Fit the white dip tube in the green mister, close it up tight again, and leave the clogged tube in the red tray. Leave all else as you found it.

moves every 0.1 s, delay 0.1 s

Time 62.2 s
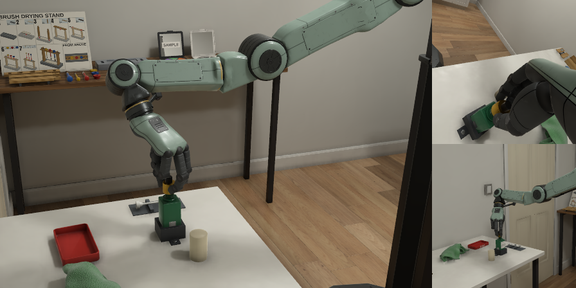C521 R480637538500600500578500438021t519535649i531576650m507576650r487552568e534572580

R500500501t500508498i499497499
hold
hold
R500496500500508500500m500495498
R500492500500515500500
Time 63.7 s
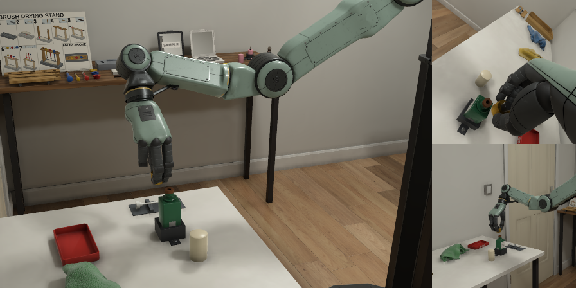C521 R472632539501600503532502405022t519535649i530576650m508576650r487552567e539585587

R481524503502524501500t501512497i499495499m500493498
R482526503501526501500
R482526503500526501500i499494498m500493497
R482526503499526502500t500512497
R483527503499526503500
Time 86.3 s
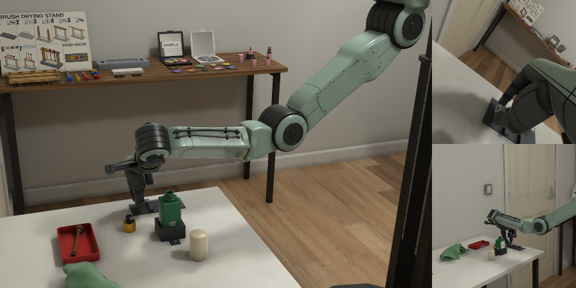C521 R456662567500599514466487593004t519539648i521571650m508554576r487550568e547614571

R501476500e500480500
R500480500e500480500
R500482500e500480500
R500480500e500479500
R500479500e500479500
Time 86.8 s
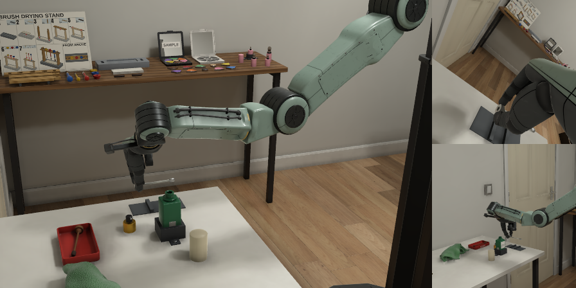C521 R457650567500599515466486593005t519539648i521571650m508554576r487552568e547603571

R500479500e500479500
R500480500e500480500
R500481500e500480500
R500484500e500480500
R500491500e500484500
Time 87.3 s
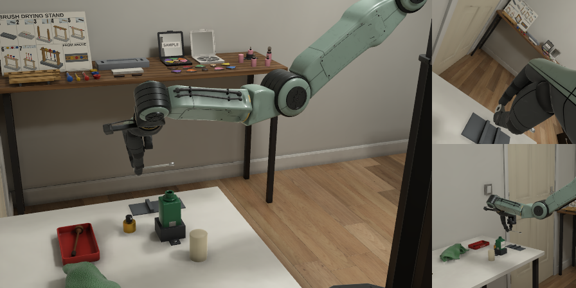C521 R457638567500599515466486593005t519539648i521571650m508554576r487552568e547592571

hold
hold
hold
hold
hold
R503495498497498503500
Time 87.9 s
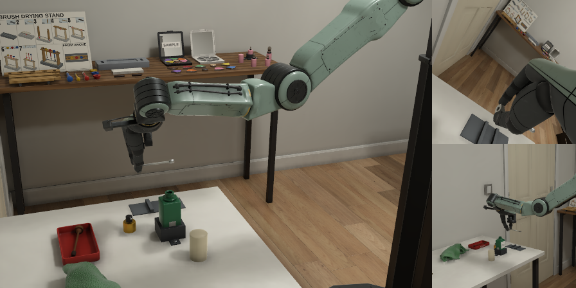C521 R457637567500599515466486593005t519539648i521571650m508554576r487552568e548588571

R506491495493495505500
R509490494491493506500
R509489494490493507500
R509490494489493508500
R509490493487492509500
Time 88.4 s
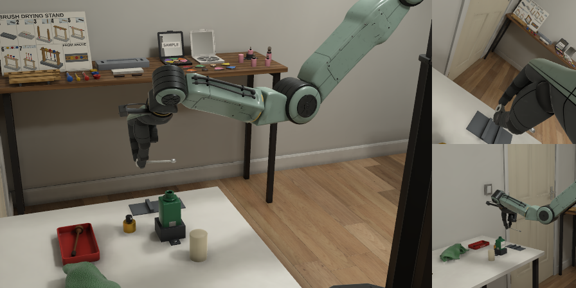C521 R460633564490600502459494591005t519539648i521571650m508554576r487552568e556599575

R510489493486490510500
R511488493484489512500t501515496
R511488492482488513500
R511488492481487513500
R511489493481487513500
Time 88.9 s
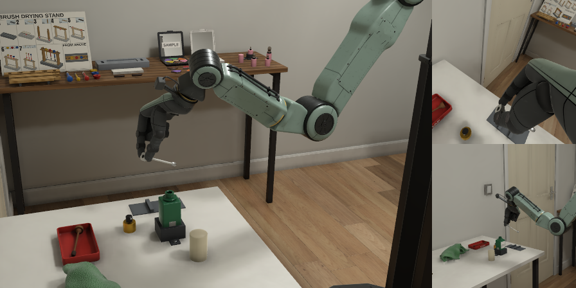C521 R464626558473592471441509581004t519539648i521571650m508554576r487552568e570614585

R510489492481487514500
R510490492481487514500
R510490492480487514500
R510491491480487514500
R510491491480487514500
